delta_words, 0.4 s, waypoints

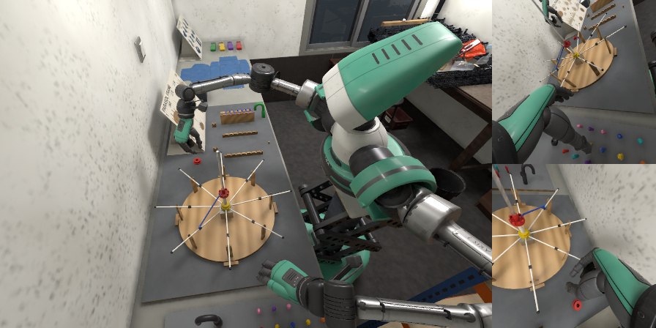R -208 625 676, 34 93 12, -58 31 -75, 4, tips 15 33 124, 16 60 125, 7 44 74, -10 40 66, -21 39 60. L 90 650 181, 0 100 0, 68 0 -73, 96, tips 15 12 123, 21 -106 124, 4 -106 125, -12 -107 122, -28 -104 102. Base. Camera 826, -1 73 69, 100 2 0

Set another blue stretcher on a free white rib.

R right 16 down 14 away 145 tipnear 2 cw 16 tipleft 2 open 1t500500500i500501501m500500500r499500500l500500500 L right 0 B500500500
